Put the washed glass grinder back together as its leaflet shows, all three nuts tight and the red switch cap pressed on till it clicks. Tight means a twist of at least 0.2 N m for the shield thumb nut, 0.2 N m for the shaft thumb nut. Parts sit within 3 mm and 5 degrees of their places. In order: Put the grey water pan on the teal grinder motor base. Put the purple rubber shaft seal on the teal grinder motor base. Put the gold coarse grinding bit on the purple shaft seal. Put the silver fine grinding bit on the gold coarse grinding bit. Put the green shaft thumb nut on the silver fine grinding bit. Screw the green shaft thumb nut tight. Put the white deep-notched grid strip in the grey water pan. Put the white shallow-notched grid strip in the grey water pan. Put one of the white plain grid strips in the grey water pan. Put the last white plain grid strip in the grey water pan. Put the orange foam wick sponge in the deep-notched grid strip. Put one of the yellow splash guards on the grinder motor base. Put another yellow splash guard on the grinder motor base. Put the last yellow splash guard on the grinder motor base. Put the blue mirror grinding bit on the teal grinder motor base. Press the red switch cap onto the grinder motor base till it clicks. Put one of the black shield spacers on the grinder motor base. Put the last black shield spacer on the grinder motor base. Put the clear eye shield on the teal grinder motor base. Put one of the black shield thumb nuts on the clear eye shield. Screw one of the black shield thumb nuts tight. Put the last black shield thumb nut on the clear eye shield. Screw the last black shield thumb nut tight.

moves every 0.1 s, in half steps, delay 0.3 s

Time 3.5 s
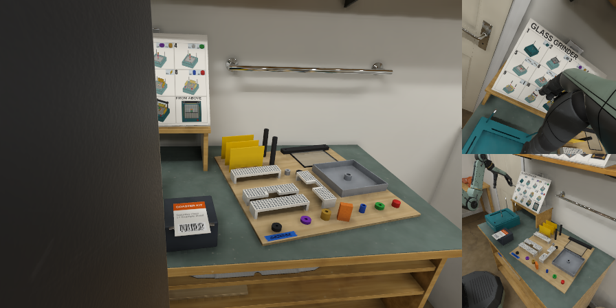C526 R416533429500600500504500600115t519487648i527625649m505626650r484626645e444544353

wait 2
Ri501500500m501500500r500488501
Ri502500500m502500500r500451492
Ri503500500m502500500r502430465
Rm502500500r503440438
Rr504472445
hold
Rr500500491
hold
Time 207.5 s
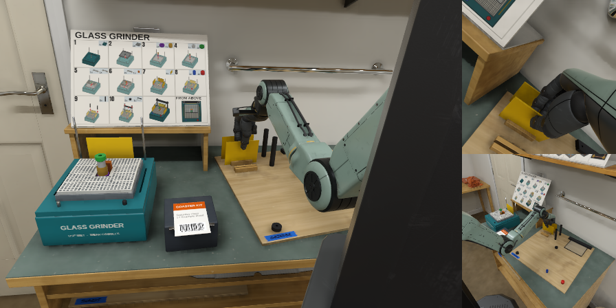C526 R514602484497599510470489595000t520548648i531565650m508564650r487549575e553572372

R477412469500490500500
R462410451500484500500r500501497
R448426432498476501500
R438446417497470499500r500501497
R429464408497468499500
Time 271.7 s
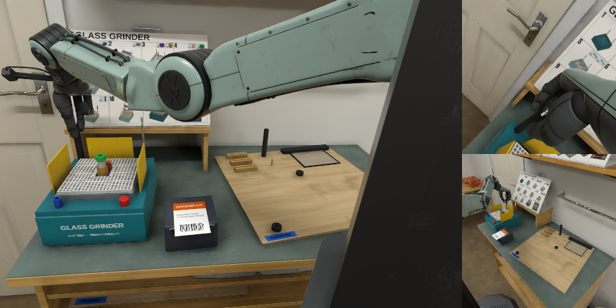C526 R398577437499600503470496595023t519535649i531577650m508577650r487548577e486526365

R518418502t500499500m500501500
R537406505
R557420506
R572450507
R580472509
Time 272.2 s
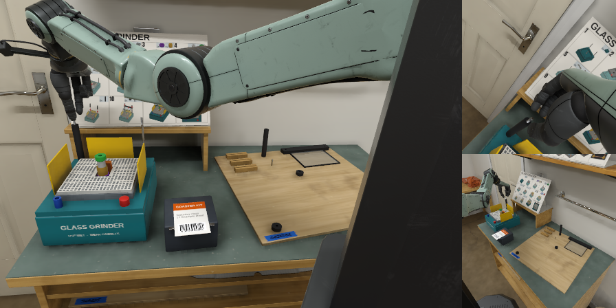C526 R400559438498600504470496595023t519535649i531577650m508577650r487549579e487526367

R593494510498500497500
R607516513
R614528516
R616532519
R614534523
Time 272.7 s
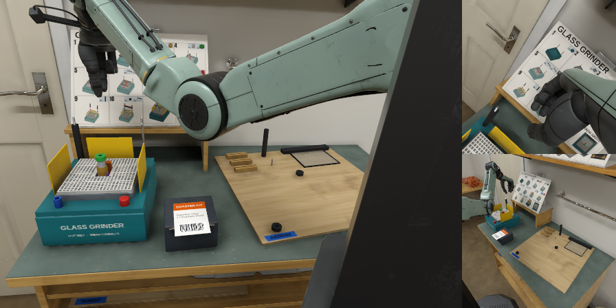C526 R419549440498600504470496595024t519534649i531577650m508578650r487549579e495537369

R613536526496500498500
R611536530
R610536535
R607534542
R604534544499502498500
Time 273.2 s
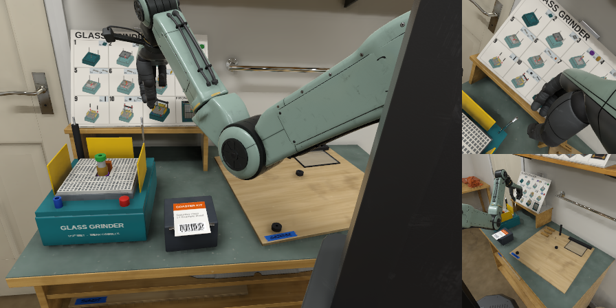C526 R454558446499600503470497595024t519534649i531577650m508578650r487549579e517558371

R601534548
R601534551
R600532556499500498500
R596532561
R592532564
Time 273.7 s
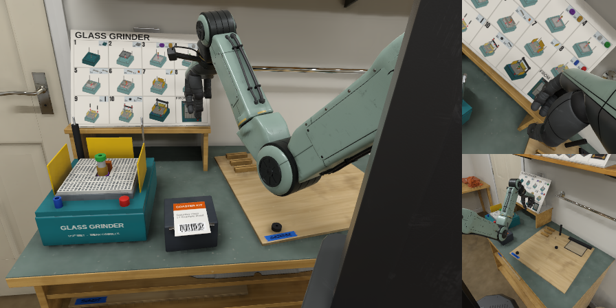C526 R483568459499600502470498596024t519534649i531577650m508578650r487549579e535565374

R590534567
R587532570500502500500
R585530573
R582530577500500500500
R579530575
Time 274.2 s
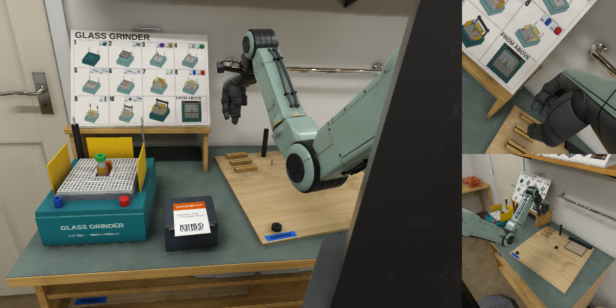C526 R509577477500600501470499596024t519534649i531577650m508578650r487549579e548565380

R571526568
R560522558
R546518544
R533514531
R515508516
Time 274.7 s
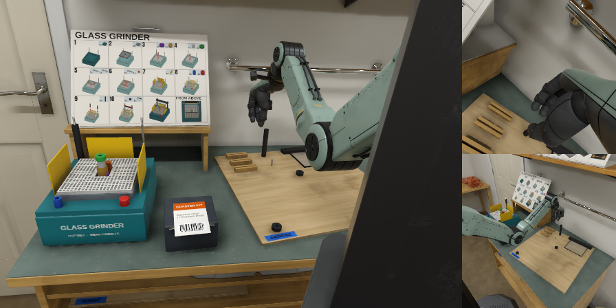C526 R531585497500600499470501596024t519534649i531577650m508578650r487549579e557558391

hold
R500500500
hold
hold
R497510499
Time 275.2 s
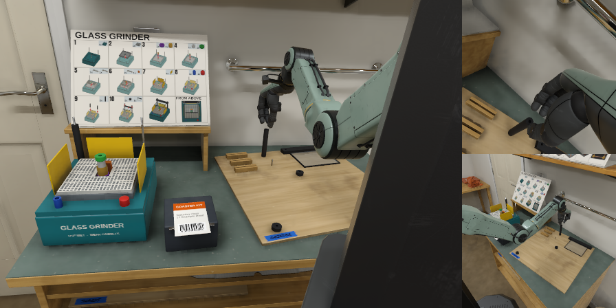C526 R536588503500600500471500596024t519534649i531577650m508578650r487549579e560556393

R497524499499500498500
R500532500
R500536500
R500534500
R500526500t500501500i500498500m500499500
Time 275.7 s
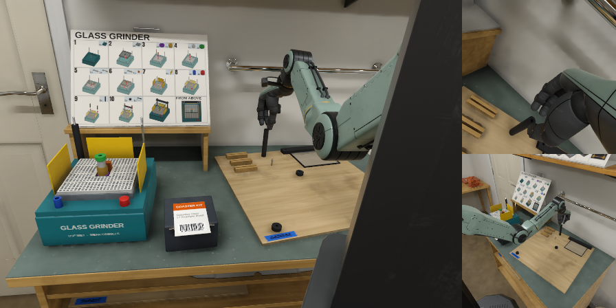C526 R536592503500600500471500596024t519534649i531577650m508578650r487549579e559556392

R500514500t500505500i500495500m500495500
Ri500494500
Rt500505500i500494500m500495500
Rt500504500i500494500m500495500
Rt500504500i500494500m500495500
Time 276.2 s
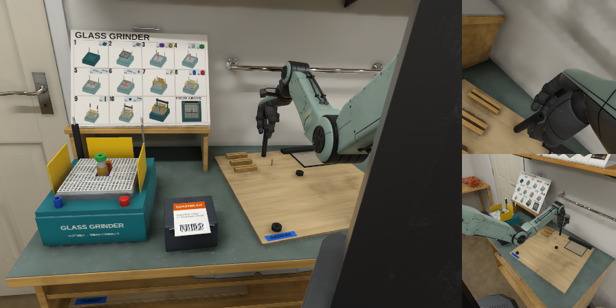C526 R536598503501600500471500596021t519535649i531575650m508576650r487549579e559557391

Rt500499500i499499500m500495500
Rt501504499i499498499m500499499
Rt501509497i499496498m499498498r500500498
Rt501511497r500500496
Rt501509498m500497499
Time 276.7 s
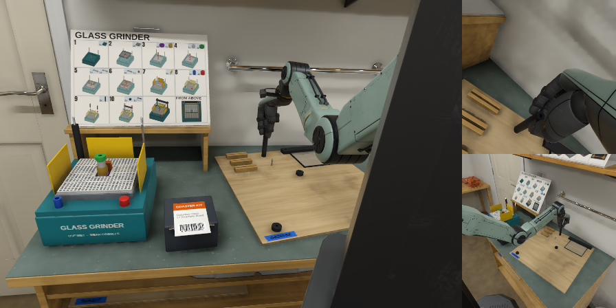C526 R536598503501600500471500596011t519538649i531568651m509569651r487549579e559557391

Ri499495499r500500497
Rm500496498r500500497
Rt501508498r500500497
R500486500r500501497
R500466500t501509497i499495498r500501497
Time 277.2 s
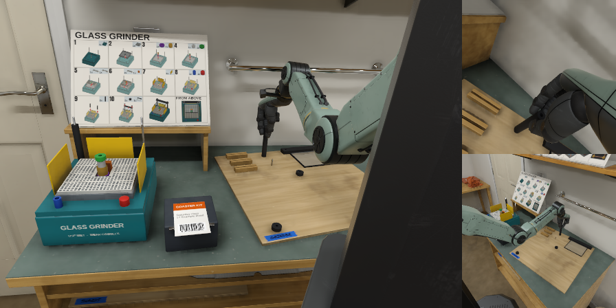C526 R536598503501600500471500596009t519541649i531568650m508570650r487549575e559557391

R499444491r500501497
R497432481501500502500r500501497
R490438459504498502500t501510497i498495498m500495498
R482454437506498501500t500511497r500501498
R478466423506498501500r500501499
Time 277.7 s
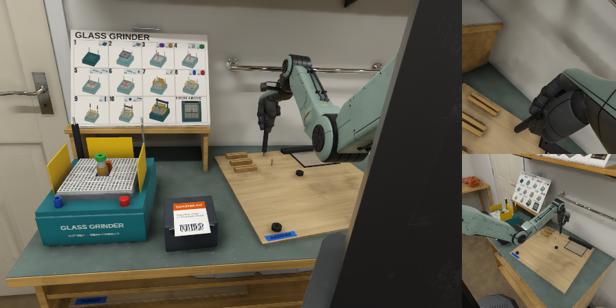C526 R536590501500600500471500596008t520541648i531567650m508570649r487550570e559557391

R476468413507496503500i499494498
R475470404507496503500
R470468397507496503500
R463464393508496504500
R454460394507494503500
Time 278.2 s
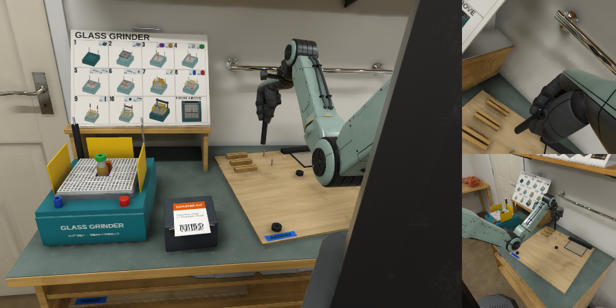C526 R531578482498600508469492595008t519542648i531568650m508570650r487551568e558570376

R445458399504494502500
R436456410502494503500
R427456419502494503500
R416454431499494503500
R405452440497494502500
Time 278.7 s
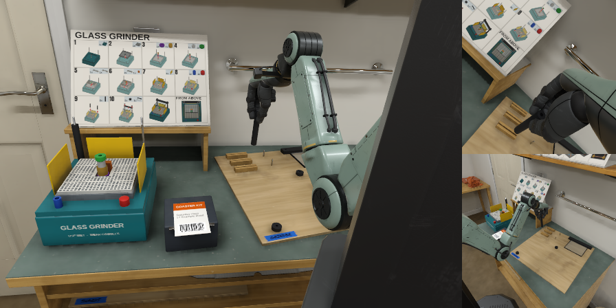C526 R519567454495599516465483592008t519542648i531567650m508570650r487551568e554577361

R398452458494494502500
R391454474493496500500
R389454487493496497500
R388456497493494497500
R387458507493494497500
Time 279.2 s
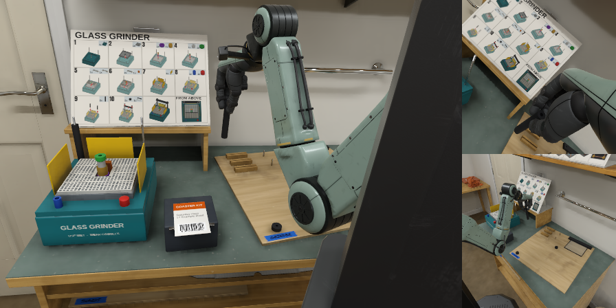C526 R497555439492598516461482591008t519542648i531567650m508570650r487551568e542574362

R388460516492496496500
R389460521492496496500
R392464521492496496500
R402476519493496497500
R418490518496496498500
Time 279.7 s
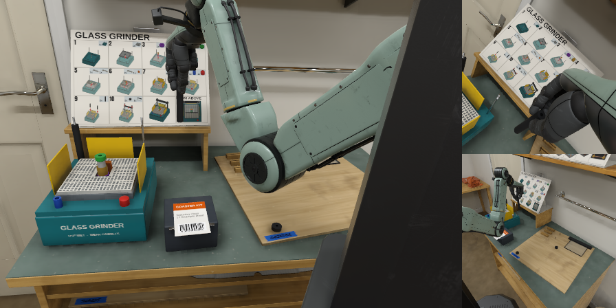C526 R463542439497600507457492590008t519542648i531567650m508570650r487551568e515554373

R448512513499498498500
R477530505
R495526503
R501510502
hold
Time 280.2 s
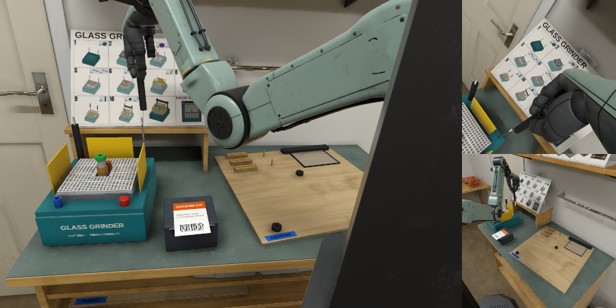C526 R441540443501600502454499589008t519542648i531567650m508570650r487551568e505543376

hold
hold
R503502501499500503500
R503504501499500506500
R503506501
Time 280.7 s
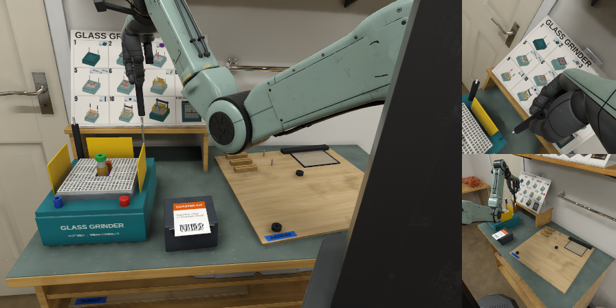C526 R441542443500600503454498589008t519542648i531567650m508570650r487551568e506544375

R500510500
R500512500
R500512500
R500510500
R502510499
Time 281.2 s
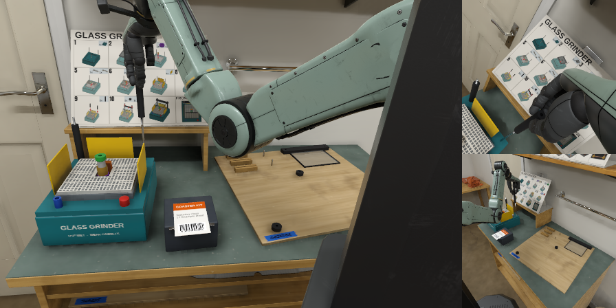C526 R441544443498600502455497589008t519542648i531567650m508570650r487551568e507546375

hold
R500502500
hold
hold
hold
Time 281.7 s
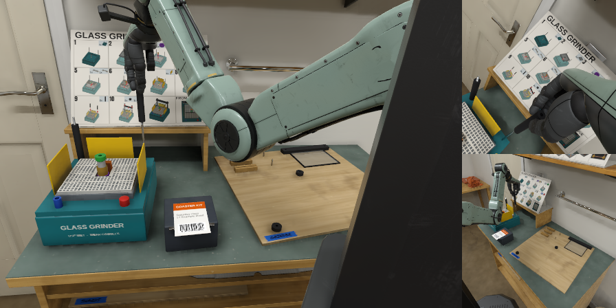C526 R441547443498600502455497589008t519542648i531567650m508570650r487551568e508547374

R500516500
R500534500
R502544499
R502548499
R500550500
R500548500
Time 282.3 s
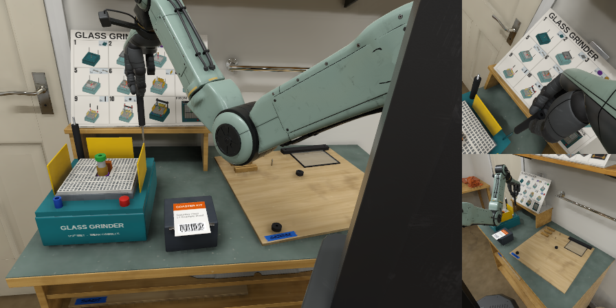C526 R441552443498600502455497589008t519542648i531567650m508570650r487551568e510551372

R502550499
R500550500
R500550500
R500546500
R502540499
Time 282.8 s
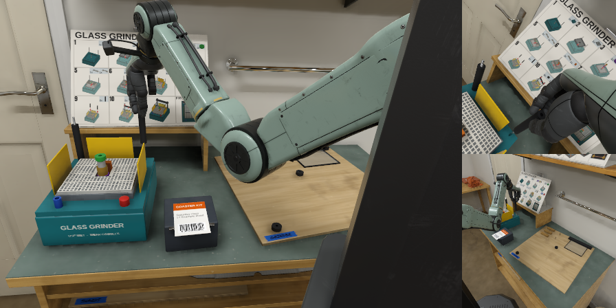C526 R441566443498600502454497589008t519542648i531567650m508570650r487551568e514557369

R500528500
R500516500
Rt499510497
hold
hold
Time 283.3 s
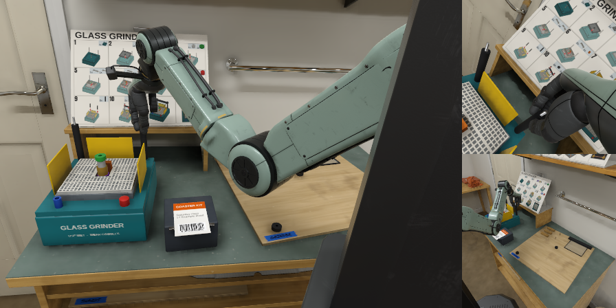C526 R441576443498600502454497589008t519542648i531567650m508570650r487551568e517560366

Rt500505499i499497499m500497499
Rt501500500i500501500m500499500
Rm500501500
Rt500499500i500501500
Ri500501500m500501500
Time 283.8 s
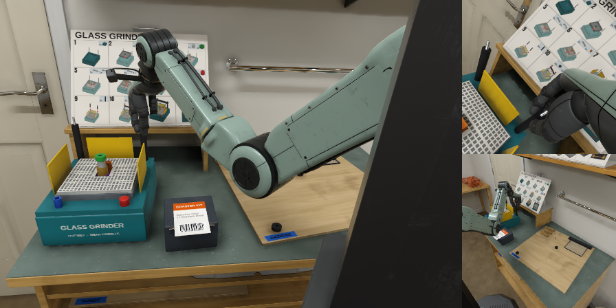C526 R441577443498600502454497589008t519541649i531567650m508570650r487551568e517560366

Rt500499500i500501500m500502500
Rt500495500i500505500m500505500r500500501
Rt500494500i500508500m500506500r500498505
Rt500496500i499506500m500504500r500499506
Rt500499500m500501500r500499506
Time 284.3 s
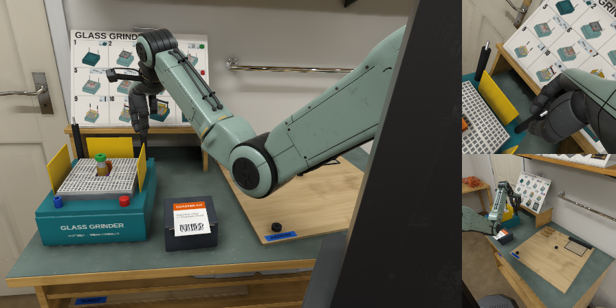C526 R441577443498600502454497589013t519539649i531570650m508572650r487551568e517560366

R502494499t500501500r500499506
R502482499r500499505
R500470500r500499504
R500460500
R500454500
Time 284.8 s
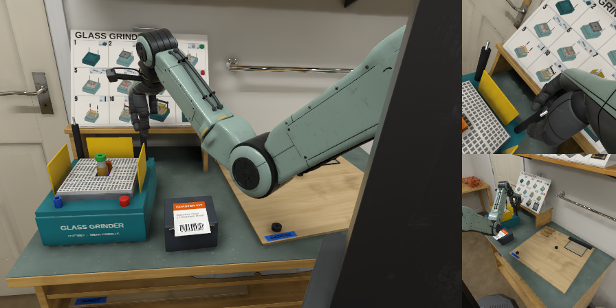C526 R441576443498600502455497589022t519535649i530576650m508577650r487549577e516560366

R500454500
R500468500
R500484500
hold
hold
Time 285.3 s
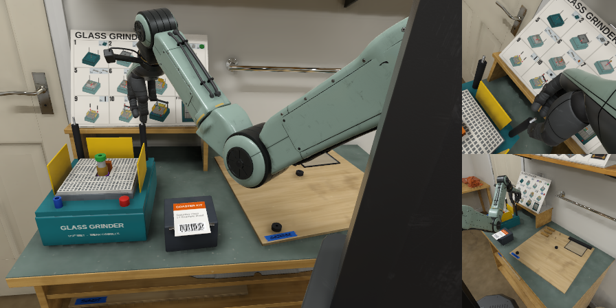C526 R441565443498600502454497589022t519535649i530576650m508577650r487548579e513556369

hold
Rt500499500i500503500
Rt500489502i499515503m499491493
Rt500472503i496529503m498478472
Rt500461500i492536500m499479455
Rt501468498i493531496m500489454
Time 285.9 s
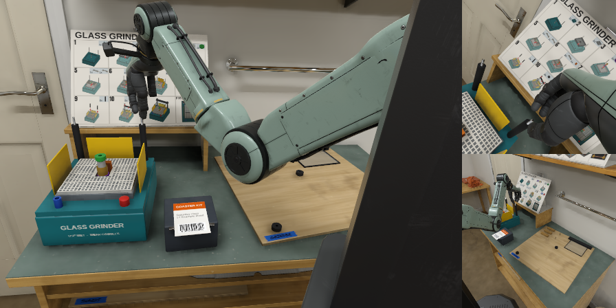C526 R441563443498600502454497589026t519533649i530581651m508574648r487548579e513555369

Rt501477496i494520495m501497471
Rt500488497i496509497m501498489
Rm501499494
hold
R507494500t500504501i500495501
